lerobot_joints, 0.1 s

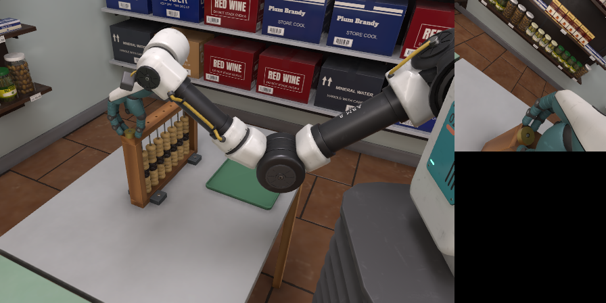R joints 44 3 90 -9 -97 15, 600 -284 229, -1 0 -100, 94 -34 -1, 28, tips 15 26 124, 24 69 125, 6 68 125, -10 41 60, -22 40 54. Torso joints 370. Base. Camera 340 381 650, 4 -82 -57, -100 -8 4
{"j1.pos": 43.6, "j2.pos": 2.9, "j3.pos": 89.8, "j4.pos": -9.2, "j5.pos": -97.1, "j6.pos": 14.8, "grip.pos": 29, "thumb_x.pos": 14.9, "thumb_y.pos": 26.0, "thumb_z.pos": 124.2, "index_x.pos": 24.2, "index_y.pos": 68.6, "index_z.pos": 125.3, "middle_x.pos": 5.9, "middle_y.pos": 68.5, "middle_z.pos": 124.9, "ring_x.pos": -9.8, "ring_y.pos": 40.7, "ring_z.pos": 59.6, "little_x.pos": -21.6, "little_y.pos": 40.1, "little_z.pos": 53.6, "t1.pos": 370.4, "forward.pos": 0.0, "left.pos": 0.0, "turn_left.pos": 0.0}

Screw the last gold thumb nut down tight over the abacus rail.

{"j1.pos": 43.4, "j2.pos": 11.6, "j3.pos": 92.0, "j4.pos": 16.9, "j5.pos": -97.5, "j6.pos": -5.2, "grip.pos": 29, "thumb_x.pos": 15.0, "thumb_y.pos": 25.4, "thumb_z.pos": 124.3, "index_x.pos": 24.6, "index_y.pos": 68.5, "index_z.pos": 125.3, "middle_x.pos": 5.8, "middle_y.pos": 68.1, "middle_z.pos": 125.4, "ring_x.pos": -9.9, "ring_y.pos": 40.7, "ring_z.pos": 61.5, "little_x.pos": -21.8, "little_y.pos": 39.7, "little_z.pos": 57.8, "t1.pos": 370.4, "forward.pos": 0.0, "left.pos": 0.0, "turn_left.pos": 0.0}
